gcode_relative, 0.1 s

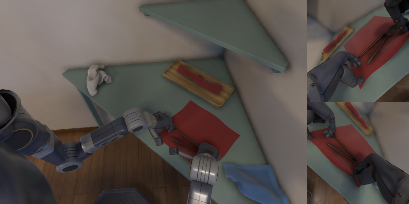R 448 -153 32, -6 0 -100, 97 22 -5, 0, tips 15 37 124, 22 47 125, 3 45 124, -10 43 56, -22 42 51. L 460 41 15, 1 0 -100, -98 20 -1, 37, tips 15 -20 124, 24 -72 125, 7 -73 125, -10 -40 66, -22 -39 59. Base. Camera 163 -210 776, 41 42 -81, 67 -74 -5

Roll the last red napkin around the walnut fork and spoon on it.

T2 G91 G1 X-0.4 Y0.0 Z0.4 A0.0 B0.0 C0.0 S28.2
